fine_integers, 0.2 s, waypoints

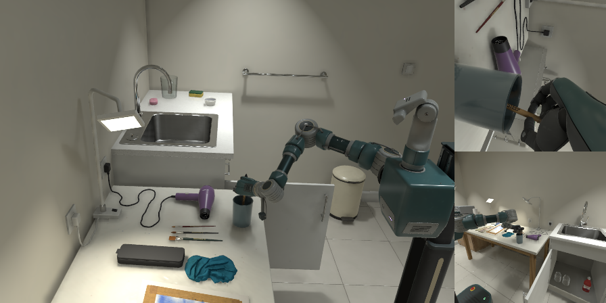R 584 -307 140, -6 -85 -52, 99 -13 10, 0, tips 17 35 106, 19 55 108, 6 44 65, -10 42 58, -22 41 52. Camera 688 1160 1016, -1 -90 -43, -100 0 4
58422,-30707,14038,17320,14432,-8732,0,1740,3512,10612,1891,5539,10844,633,4446,6478,-1033,4184,5751,-2171,4088,5220

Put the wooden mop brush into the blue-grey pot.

58430,-30688,14042,17287,14400,-8756,2343,1640,1412,12312,1691,8239,12644,533,4845,9978,-1033,3784,8351,-1871,3388,6220
